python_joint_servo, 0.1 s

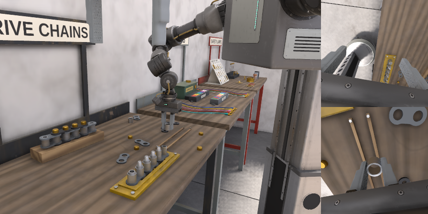R joints 67 45 -112 125 -66 -35 109, 313 -286 77, 0 0 -100, 83 -55 0, 26. L joints 140 43 -136 109 -71 30 -164, 481 380 448, -1 0 -100, 77 -64 0, 110. Torso joints 932. Base. Camera 470 760 440, -11 -96 -25, -99 11 3
right.servo_j([1.167, 0.793, -1.948, 2.185, -1.156, -0.608, 1.901])
right.gripper.move(0.026)
left.servo_j([2.439, 0.759, -2.380, 1.898, -1.248, 0.518, -2.869])
left.gripper.move(0.110)
torso.move(0.932)
base.move(0.000, 0.000, 0.000)

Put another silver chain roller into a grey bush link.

right.servo_j([1.210, 0.634, -1.915, 2.107, -1.223, -0.531, 2.016])
right.gripper.move(0.000)
